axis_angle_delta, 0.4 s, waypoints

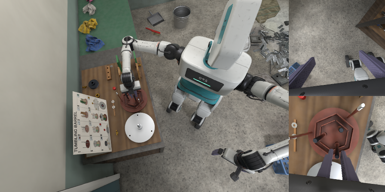R 348 -375 162, 0 0 -100, -71 71 0, 22. L 428 311 240, 0 0 -100, 0 -100 0, 128. Base. Camera 625 12 1163, -29 -29 -91, -54 83 -10

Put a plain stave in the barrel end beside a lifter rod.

right position: -1.3 -2.8 4.9; rotation: -0.50 0.86 0.09 0.4; gripper: 2.5
left position: 0.0 0.0 0.0
